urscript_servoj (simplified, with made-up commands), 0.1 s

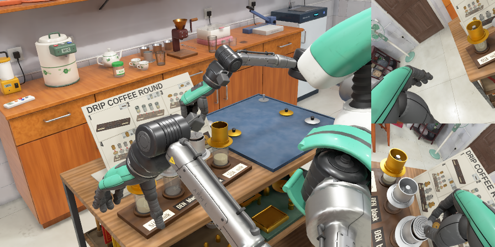R joints 105 29 -76 103 74 -77 41, 517 28 198, 0 0 -100, 83 55 0, 0, tips 17 36 124, 16 59 126, 7 44 67, -10 41 60, -21 40 54. L joints 114 114 -69 124 98 -85 11, 349 447 243, 0 0 -100, -100 1 0, 96, tips 15 12 123, 21 -106 124, 4 -106 125, -13 -107 122, -28 -104 102. Torso joints 199. Base. Camera -84 818 685, 56 -70 -43, -80 -60 -7
right: servoj([1.8335, 0.5140, -1.3191, 1.7947, 1.2910, -1.3412, 0.7135])
right: rq_move(255)
right: set_thumb([0.017, 0.036, 0.124])
right: set_index([0.016, 0.059, 0.126])
right: set_middle([0.007, 0.044, 0.067])
right: set_ring([-0.010, 0.041, 0.060])
right: set_little([-0.021, 0.040, 0.054])
left: servoj([1.9929, 1.9874, -1.1962, 2.1634, 1.7097, -1.4782, 0.1933])
left: rq_move(0)
left: set_thumb([0.015, 0.012, 0.123])
left: set_index([0.021, -0.106, 0.124])
left: set_middle([0.004, -0.106, 0.125])
left: set_ring([-0.013, -0.107, 0.122])
left: set_little([-0.028, -0.104, 0.102])
set_torso([0.199])
set_base([0.000, 0.000, 0.0000])

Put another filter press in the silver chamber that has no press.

right: servoj([1.8171, 0.5210, -1.3274, 1.8090, 1.2743, -1.3298, 0.7215])
right: set_thumb([0.016, 0.040, 0.123])
right: set_index([0.016, 0.055, 0.124])
right: set_middle([0.007, 0.044, 0.068])
set_base([0.000, 0.000, 0.0001])
